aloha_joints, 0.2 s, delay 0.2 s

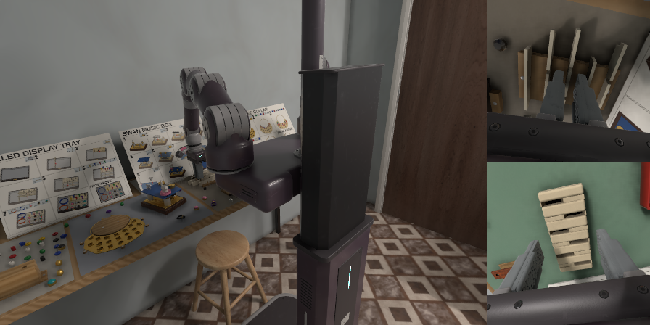R joints 50 52 16 75 0 35 -47, 365 -555 56, 0 0 -100, 6 100 0, 70. L joints -15 60 9 76 0 35 -75, 525 61 35, -1 0 -100, 100 0 -1, 16. Torso joints 786. Base. Camera -462 536 497, 74 -56 -36, -62 -78 -7
[-0.265, 1.050, 0.160, 1.324, 0.006, 0.612, -1.308, 0.17, 0.877, 0.915, 0.288, 1.313, -0.002, 0.619, -0.815, 0.74, 0.786, 0.000, 0.000, 0.000]

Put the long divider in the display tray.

[-0.267, 1.063, 0.163, 1.316, 0.006, 0.602, -1.306, 0.17, 0.878, 0.915, 0.288, 1.313, -0.002, 0.619, -0.815, 0.74, 0.786, 0.000, 0.000, 0.000]
